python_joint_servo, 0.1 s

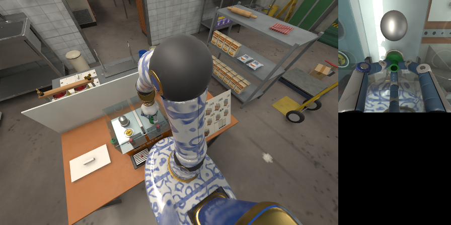R joints -35 7 -31 136 4 39 121, 357 23 277, -1 -1 -100, -50 -87 1, 21, tips 0 -18 145, 11 11 143, -20 10 147. Torso joints 587. Base. Camera 1 117 879, 47 -27 -84, -49 -87 0
arm.servo_j([-0.604, 0.115, -0.539, 2.370, 0.074, 0.682, 2.104])
arm.gripper.move(0.021)
arm.move_thumb(0.000, -0.018, 0.145)
arm.move_index(0.011, 0.011, 0.143)
arm.move_middle(-0.020, 0.010, 0.147)
torso.move(0.587)
base.move(0.000, 0.000, 0.000)

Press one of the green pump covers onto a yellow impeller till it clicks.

arm.servo_j([-0.606, 0.110, -0.539, 2.371, 0.069, 0.681, 2.110])
arm.gripper.move(0.022)
arm.move_thumb(0.000, -0.019, 0.145)
arm.move_index(0.012, 0.011, 0.143)
arm.move_middle(-0.021, 0.010, 0.147)
